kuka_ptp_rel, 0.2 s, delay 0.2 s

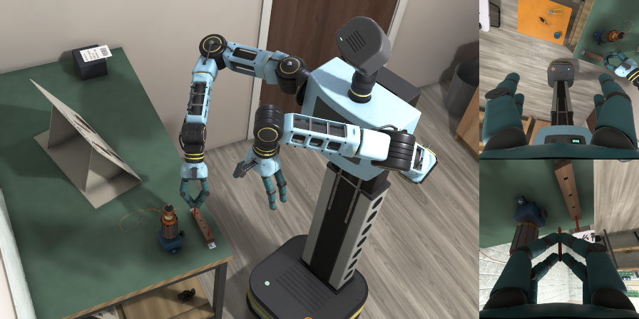R joints 71 77 -92 116 85 -39 -105, 472 -228 140, 36 45 -82, -78 62 0, 0, tips 19 -6 130, 19 7 130, -19 11 131, -19 -8 131. L joints 137 7 -117 63 -41 97 -42, 482 30 477, 0 0 -100, 0 -100 0, 112, tips 19 66 131, 19 -66 131, -19 -66 131, -19 66 131. Torso joints 817. Base. Camera 1221 624 1631, -49 -45 -75, -73 68 7

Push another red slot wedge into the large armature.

R: PTP_REL {A1 2.15, A2 -6.40, A3 -0.12, A4 2.94, A5 -12.33, A6 -14.02, A7 28.46}
L: PTP_REL {A1 -0.13, A2 -0.27, A3 0.00, A4 -0.62, A5 0.01, A6 0.27, A7 -0.21}
SET_torso({t1 -1.2})
